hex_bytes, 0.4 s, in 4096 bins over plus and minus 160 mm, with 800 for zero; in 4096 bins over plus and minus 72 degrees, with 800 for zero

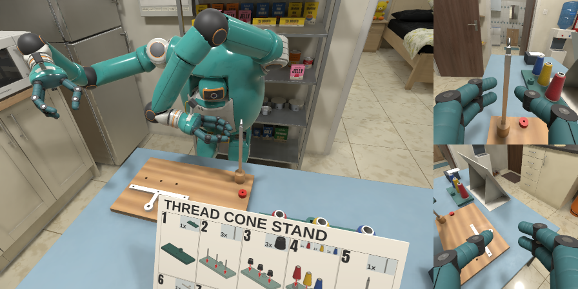R -426 282 563, 52 54 -67, -79 0 -61, 34, tips 0 -26 146, 12 25 147, -12 25 147. L 10 404 589, 94 21 -28, -29 0 -96, 23, tips 0 21 145, 12 -20 146, -12 -20 146. Base. Camera 1409, -2 60 80, 100 4 0

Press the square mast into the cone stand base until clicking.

800800800800800800BA98008008008008008008008008007FE80F8A7800800800CF4800800800800800800800800800800800800
